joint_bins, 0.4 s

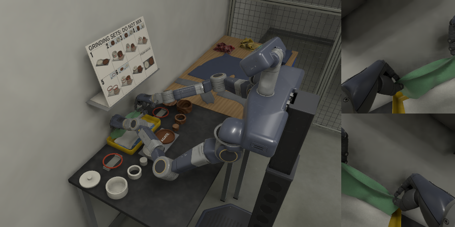R joints 24 70 -93 57 14 -28 80, 754 -105 109, 45 17 -88, 89 0 45, 0, tips 15 34 124, 17 49 125, 7 45 62, -10 43 56, -22 42 51. L joints 16 56 -62 55 10 -33 52, 755 81 110, 44 -18 -88, -89 0 -45, 0, tips 14 -36 125, 17 -50 125, 6 -45 63, -10 -43 56, -22 -42 51. Torso joints 604. Base. Camera -92 982 1170, 38 -68 -63, -87 -49 1

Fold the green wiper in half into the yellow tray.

132 127 125 137 135 121 122 0 128 128 128 128 128 128 128 128 128 128 128 128 128 128 128 133 122 126 136 128 123 127 0 128 128 128 128 128 128 128 128 128 128 128 128 128 128 128 128 128 128 128
